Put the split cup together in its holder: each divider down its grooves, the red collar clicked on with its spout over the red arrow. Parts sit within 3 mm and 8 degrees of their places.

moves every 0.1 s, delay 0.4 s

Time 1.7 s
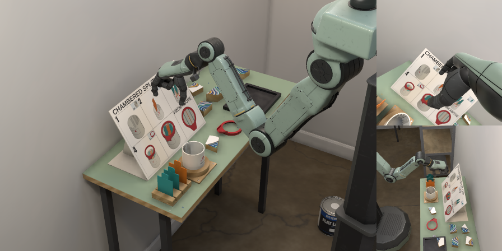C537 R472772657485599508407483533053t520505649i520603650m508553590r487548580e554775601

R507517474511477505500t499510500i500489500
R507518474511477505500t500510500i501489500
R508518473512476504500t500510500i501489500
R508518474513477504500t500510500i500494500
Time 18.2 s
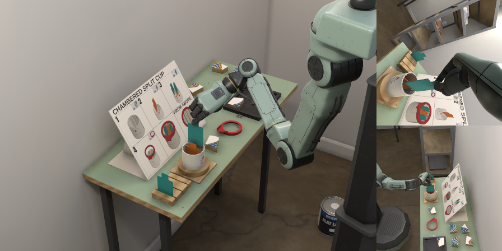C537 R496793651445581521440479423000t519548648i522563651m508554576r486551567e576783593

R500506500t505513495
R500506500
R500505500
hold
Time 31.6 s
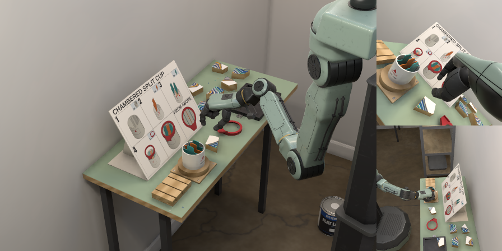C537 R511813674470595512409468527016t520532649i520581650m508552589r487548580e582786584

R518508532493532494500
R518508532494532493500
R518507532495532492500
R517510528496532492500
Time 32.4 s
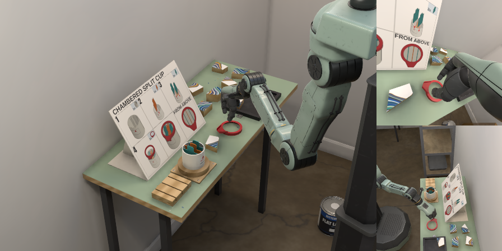C537 R529821701491600502473495596016t520532649i520581650m508552589r487548580e577783594

R500506500
hold
hold
hold
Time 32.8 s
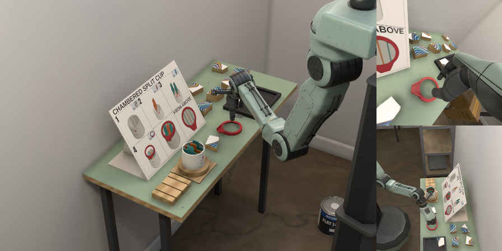C537 R533827709499600499507501600016t520532649i520581650m508552589r487548580e572781601

Rt500499501i500502501m500501502
Rt500489502i500513502m499502511
Rt499474502i505528502m498517540
Rt500465499i509537499m499550555
Rt500467497i507526498m499566545
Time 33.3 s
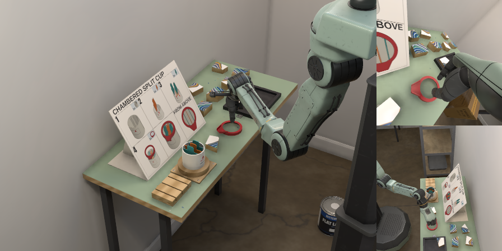C537 R533829709500600500507500600016t520532649i520581650m508552589r487548580e572780601

Ri506515498m502548519
Ri503506498m502526502
Rm502512499
hold
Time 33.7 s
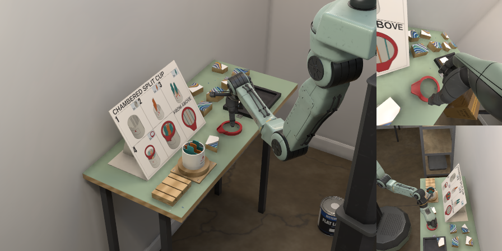C537 R533829709500600500507500600079t519502650i527615651m506583641r487548580e572780601

hold
hold
R499510501500499500500t500505501i501502499m500498500
R498521502t500507501i501499499m500495500
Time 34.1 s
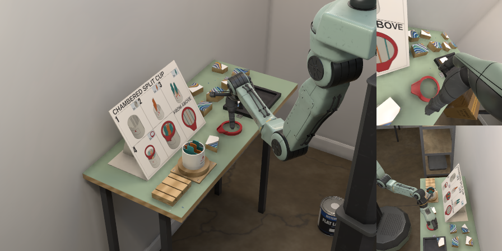C537 R533829709500600500507500600115t519488648i530620651m508624650r487548580e572780601

R499525501500499500500i500499499m500494500
R500524501i500502498m500494500
R500519500i500504498
R500512500i501505497
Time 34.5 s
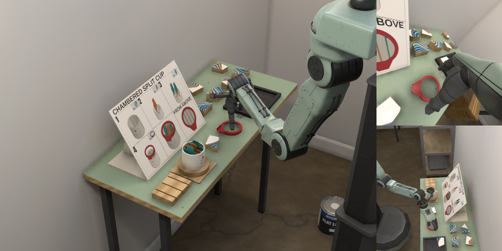C537 R533832709500600500506500600112t519490648i530618651m508625650r487548580e572780601

R500506500t500501500i501509498
Rt500506501i500505498m500497500r500500499
R500501499t501500500i500499499m500500501r500501500
Rt500498500r500500501
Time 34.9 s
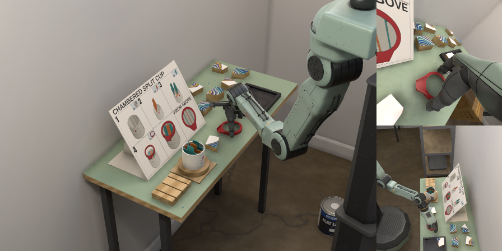C537 R533841709500600500506500600102t519494649i530614652m508618650r487548580e572780601

Rt500500499i500503499m500498501r500500501
Rt500504500i500501499m500495500
Ri500496500m500496500
Rt500505500i500496500m500496500
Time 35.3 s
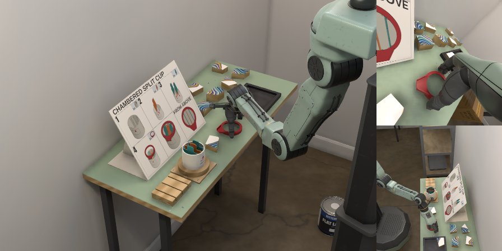C537 R533842709500600500506500600102t520497649i531618651m508617650r487549579e572780601

Rt500505500i500496500m500495500
Rt500505500i500496500
Rt500505500m500495500
Rt500505500i500496500m500495500
Ri500496500m500495500
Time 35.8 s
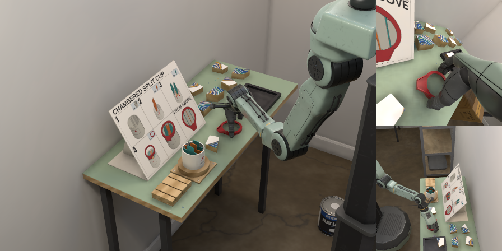C537 R533842709500600500506500600095t520501649i531616650m508615650r487548580e572780601

Rt500499500i500501500m500499500
Rt500506500i500499500m500498500r500500499
Rt500512500i500496500m500495500r500500496
Rt500517500i500492501m500492500
Rr500500496
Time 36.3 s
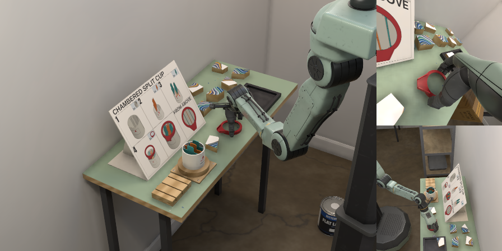C537 R533842709500600500506500600088t520504649i531612650m508611649r487548580e572780601

Rt501516500i499491501m500490500r500500497
Rr500500497
Rr500500497
R500499500t501520499i499489500m500489499r500501497
R500490500t502533496i499483500m500483498r500501497
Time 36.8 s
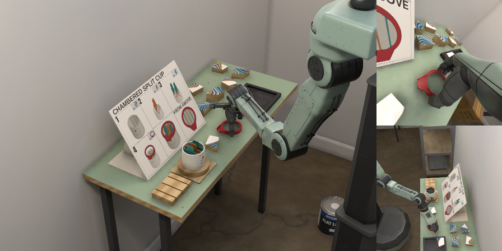C537 R533842709500600500506500600084t519507649i531611650m508610649r487548575e572780601

R500477500t503539495i499481500m500481498r500501497
R498466498500498500500t503540494i499480500m500481498r500501497
R495461492500496500500m499480498r500501498
R486467477500491500500i498480500r500502498
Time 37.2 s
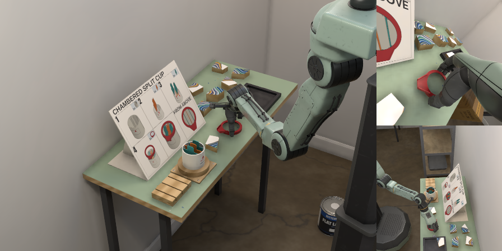C537 R533842709501600500506500600084t519507649i531610650m508609650r487549572e572780601

R477475462499485500500
R472480455499479500500
R471482454499474500500
R473485456499471500500
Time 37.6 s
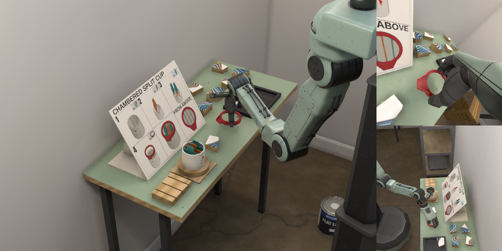C537 R531827707500600501501499600082t519508649i531610650m508609650r487550568e572781600

R476487460499470500500
R478488464499469501500
R479488468499469501500
R481490470499469500500
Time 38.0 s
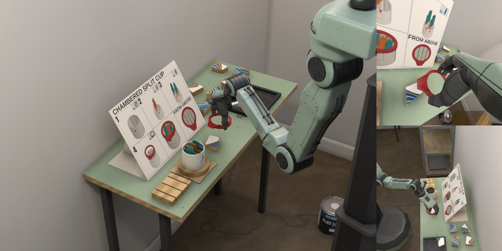C537 R519818687501600501468500595082t520508649i531610650m507609650r487552567e574784589

R482492472498468500500
R483494474498469501500
R484496475499469501500
R485497476499469500500
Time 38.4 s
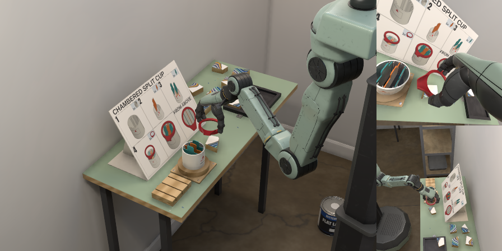C537 R509813672501600501428499570082t520508649i531610650m507609650r487552567e576785585

R485499476499469500500
R485500477499468500500
R486500479499469500500
R489503483498470500500
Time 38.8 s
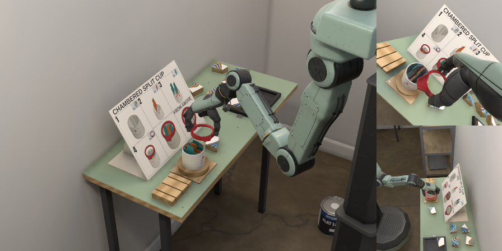C537 R502810660500600501404500529082t520508649i531610650m507609650r487552567e575785587

R492507488498473500500
R495511494499482501500
R498512498499492501500
R501509499500497500500
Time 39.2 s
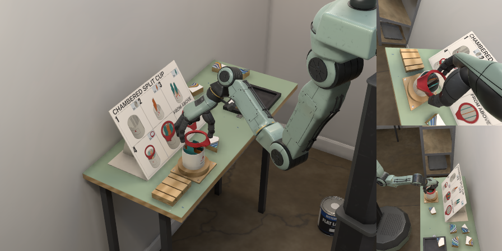C537 R496810651501600501402501482082t520508649i531610650m507609650r487552567e570783593

R501504500
hold
hold
hold
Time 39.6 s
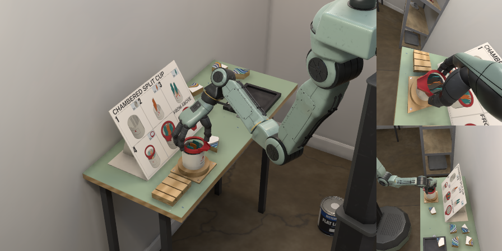C537 R494815648500600500408500460082t520508649i531610650m507609650r487552567e567781597

R500500500
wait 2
R500499497504501504500
R500499495508501507500
R502501495508501507500
R502503497506500506500
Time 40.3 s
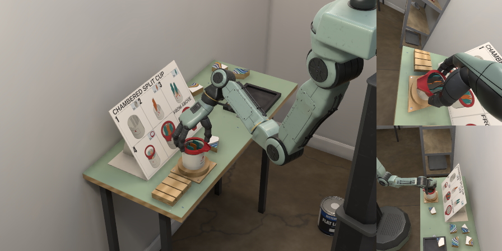C537 R495816648500600500408500460082t520508649i531610650m507609650r487552567e567781597

R500504500
R498504502
R497502503499500499500
R497501503498500497500
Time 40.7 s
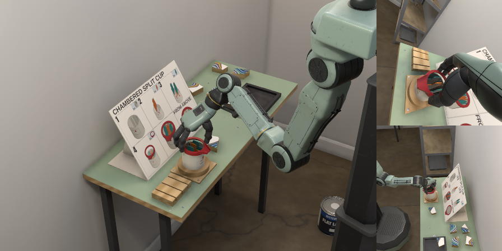C537 R495816647491599510408496461082t520508649i531610650m507609650r487552567e571784590

R497502502496500495500
R497503502494500493500t502539494m501481498
R498503501495500494500
R500503500497500497500
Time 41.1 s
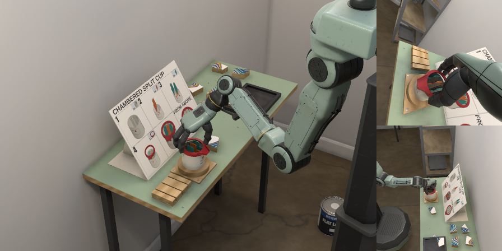C537 R494817648491599511408496461082t520508649i531610650m507609650r487552567e572784589

hold
hold
hold
hold
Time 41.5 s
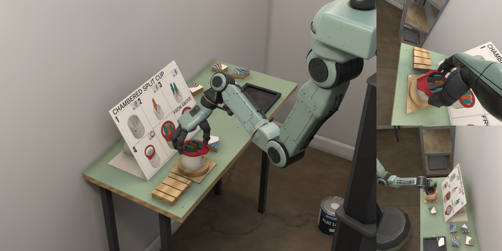C537 R493819648499600503408501461082t520508649i531610650m508609650r487552567e568782595

R500503500
R500505500
R500507500
R500510500
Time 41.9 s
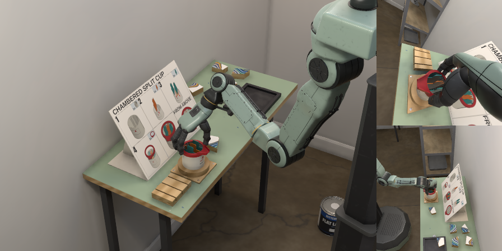C537 R493819648500600503408501461082t519508649i531610650m508609650r487552567e568782595

R500512500
R500513500
R500513500
hold
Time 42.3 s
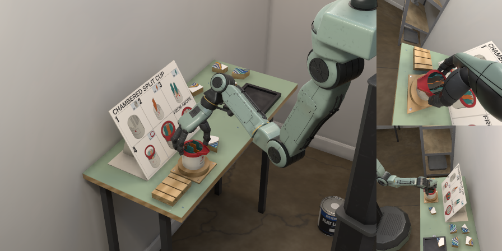C537 R493819648499600503408501461082t519508649i531610650m508609650r487552567e568782595

R500509500
R500505500
R500502500
R500499500
R500498500
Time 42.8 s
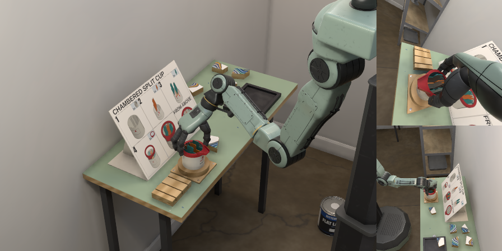C537 R493820648499600504408500461083t519507649i531609650m508609649r487552567e568782595

R500498500
R500497500
hold
R500499500
